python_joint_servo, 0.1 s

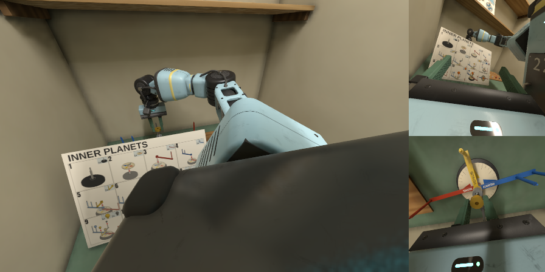R joints -40 103 58 74 -84 86 -124, 450 -633 155, -2 -1 -100, 87 48 -2, 29. L joints 3 -2 -11 132 -85 69 -63, 290 -1 181, 15 -94 29, -98 -10 18, 110. Torso joints 427. Base. Head -80 37. Camera 119 -86 551, 14 -79 -59, -98 -18 0
right.servo_j([-0.702, 1.790, 1.013, 1.285, -1.461, 1.496, -2.172])
right.gripper.move(0.029)
left.servo_j([0.047, -0.036, -0.186, 2.297, -1.485, 1.211, -1.108])
left.gripper.move(0.110)
torso.move(0.427)
base.move(0.000, 0.000, 0.000)
head.move(-1.390, 0.637)

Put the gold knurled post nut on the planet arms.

right.servo_j([-0.716, 1.789, 1.002, 1.292, -1.455, 1.470, -2.167])
right.gripper.move(0.000)
